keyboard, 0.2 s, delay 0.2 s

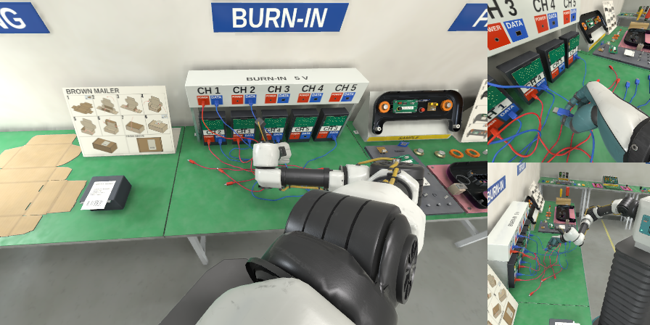R 120 568 536, -23 81 54, 94 4 34, 3, tips 16 34 125, 16 60 125, 7 45 64, -10 42 57, -22 42 51. Base. Head -49 49. Camera 688, 1 76 65, 100 -1 0

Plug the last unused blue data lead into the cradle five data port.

> d4 f11 w13 i1 e1 x3 thumb 0 3 -1 index 1 -4 -2 middle 0 0 -1
